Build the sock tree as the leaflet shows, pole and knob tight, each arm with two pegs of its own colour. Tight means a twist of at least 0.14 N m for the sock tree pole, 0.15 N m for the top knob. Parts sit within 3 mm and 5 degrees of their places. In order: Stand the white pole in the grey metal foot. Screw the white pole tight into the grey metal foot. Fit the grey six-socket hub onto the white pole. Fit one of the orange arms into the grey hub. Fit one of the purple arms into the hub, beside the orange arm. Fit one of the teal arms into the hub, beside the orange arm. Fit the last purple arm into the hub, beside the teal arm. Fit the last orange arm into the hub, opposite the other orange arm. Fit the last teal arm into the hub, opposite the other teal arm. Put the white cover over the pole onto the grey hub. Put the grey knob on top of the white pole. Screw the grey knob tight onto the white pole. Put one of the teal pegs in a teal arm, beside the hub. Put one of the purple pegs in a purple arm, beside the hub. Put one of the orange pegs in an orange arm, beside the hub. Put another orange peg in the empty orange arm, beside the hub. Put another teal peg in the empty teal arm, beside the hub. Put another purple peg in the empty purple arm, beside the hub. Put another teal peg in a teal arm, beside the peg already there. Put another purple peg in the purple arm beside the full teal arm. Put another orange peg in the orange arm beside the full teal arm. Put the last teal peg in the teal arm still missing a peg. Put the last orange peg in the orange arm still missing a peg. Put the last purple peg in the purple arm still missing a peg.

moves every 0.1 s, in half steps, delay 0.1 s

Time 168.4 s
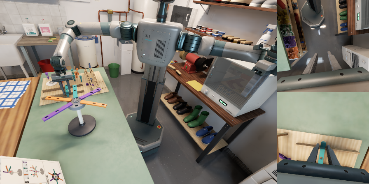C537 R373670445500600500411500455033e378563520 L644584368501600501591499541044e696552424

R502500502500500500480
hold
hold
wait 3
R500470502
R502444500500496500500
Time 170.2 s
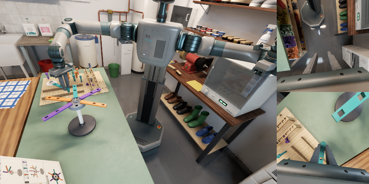C537 R388641423500600500479500402021e377557507 L644584368501600501591499541044e696552424

R554434426500414500500
R554434426500416500500e506476418 Le498498496
R554434428500416500500
R554432428500416500500
R554432428500414500500
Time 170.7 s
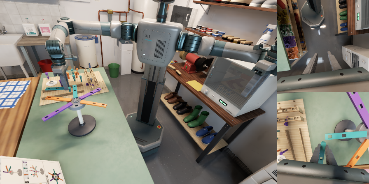C537 R398629410500600500532500405021e378553491 L644584368501600501591499541044e696552424

R554432428500414500500
R554434426500414500500
R556438426500416500500e525468411
R556442424498416500500
R558446424498414500500
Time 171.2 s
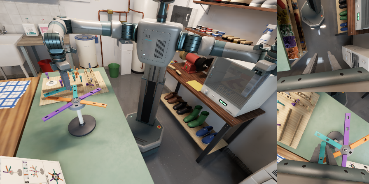C537 R410615393500600500583500444021e382548474 L644584368501600501591499541044e696552424

R560452420498414500500
R562460418498414500500
R562472416500414500500
R564484414500416500500e551488404
R560502418498416500500
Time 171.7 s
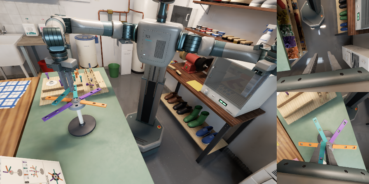C537 R421608378501600500600499495021e391545455 L644584368501600501591499541044e696552424

R554518426498422502500
R539540449498442502500
R521552473
R508544492498488500500
hold
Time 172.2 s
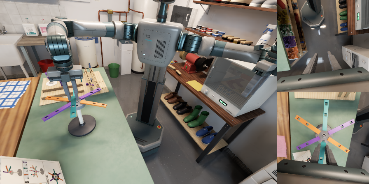C537 R430614365499600500593500537021e397548444 L644584368501600501591499541044e696552424

hold
hold
hold
hold
hold
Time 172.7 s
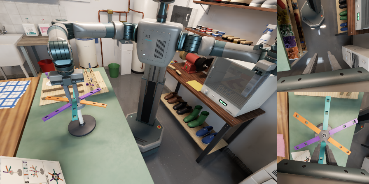C537 R430616365500600500593500537021e397548444 L644584368501600501591499541044e696552424

hold
hold
hold
R500510504500494500500
R502520506500490498500
R502526506500490498500
